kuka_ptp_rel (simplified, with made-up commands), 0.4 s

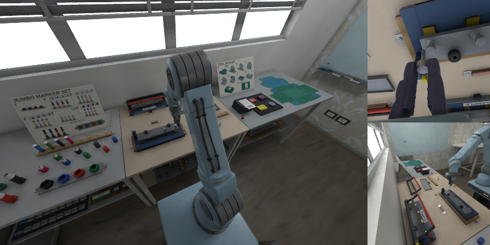R joints -8 28 -13 109 -5 50 -23, 532 -19 129, 0 -1 -100, 1 100 -1, 14. Torso joints 530. Head -23 46. Camera 14 153 669, 64 -28 -72, -40 -92 0

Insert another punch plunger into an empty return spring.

PTP_REL {A1 -11.88, A2 1.05, A3 0.85, A4 -4.14, A5 -1.79, A6 3.61, A7 12.50}
GRIP(10.6)
